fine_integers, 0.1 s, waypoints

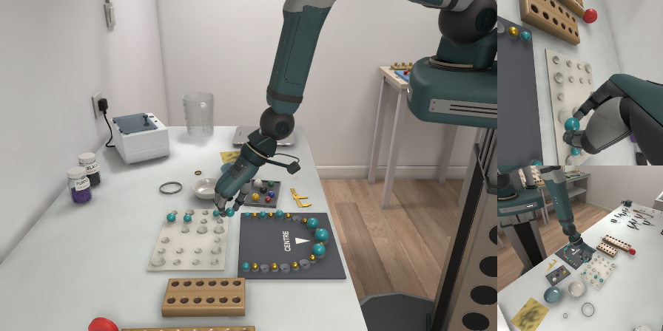R 506 310 60, 23 -21 -95, 52 85 -6, 9, tips 15 29 124, 16 62 126, 7 44 67. Camera 172 1036 570, 33 -83 -44, -93 -36 -1
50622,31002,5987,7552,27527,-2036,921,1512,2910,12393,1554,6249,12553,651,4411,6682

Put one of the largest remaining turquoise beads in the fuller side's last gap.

46320,28267,5987,7675,27539,-2138,0,1573,3515,12251,1622,5627,12307,645,4405,6574
